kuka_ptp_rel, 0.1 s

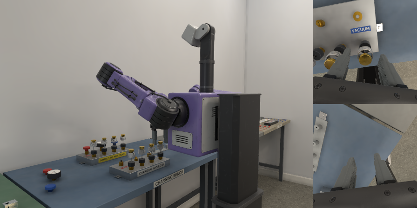R joints 135 87 58 127 57 124 44, 378 -344 181, 0 0 -100, -73 -68 0, 38. L joints 126 24 66 128 -45 -77 -80, 319 27 129, 0 -1 -100, -23 -97 1, 58. Torso joints 748. Base. Camera -563 855 405, 74 -67 -6, -67 -74 0

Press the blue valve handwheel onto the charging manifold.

R: PTP_REL {A1 -0.01, A2 -0.05, A3 -0.01, A4 -0.03, A5 0.04, A6 -0.05, A7 0.04}
